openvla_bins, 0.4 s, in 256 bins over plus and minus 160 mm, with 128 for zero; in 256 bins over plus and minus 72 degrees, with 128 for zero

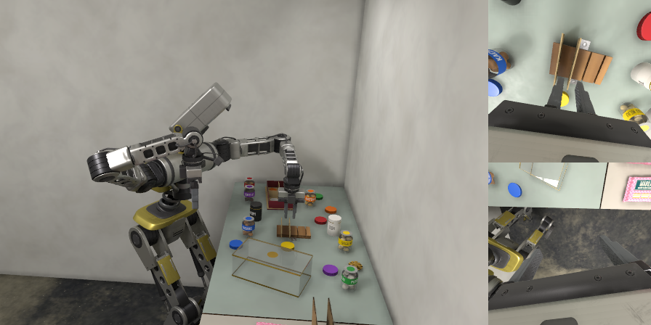R -167 116 1384, -2 94 35, 17 34 -92, 110. L 198 229 1790, -2 94 35, 100 5 -6, 23. Base. Camera 938, 2 -94 -35

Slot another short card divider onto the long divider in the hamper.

128 128 128 128 128 128 255 130 161 139 128 128 128 53 128 128 128
